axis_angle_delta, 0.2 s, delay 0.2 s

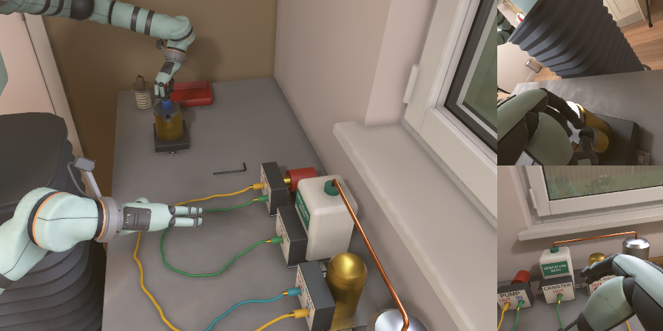R 383 -240 245, 36 70 -61, 89 -45 2, 81, tips 13 -10 103, 18 89 104, 3 90 105. L 391 372 111, 0 1 -100, 56 83 1, 5, tips 14 -27 90, 15 -53 91, 5 -36 62. Base. Camera 404 -759 751, 16 76 -63, 98 -20 1

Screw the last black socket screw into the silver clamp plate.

right position: 0.0 0.0 0.0
left position: 0.0 0.2 0.0; rotation: 0.00 -0.01 1.00 49.8; gripper: 0.5; thumb: 0.0 0.0 0.0; index: 0.0 0.1 0.0; middle: 0.0 0.0 0.0
base: 0.0 0.0 0.0
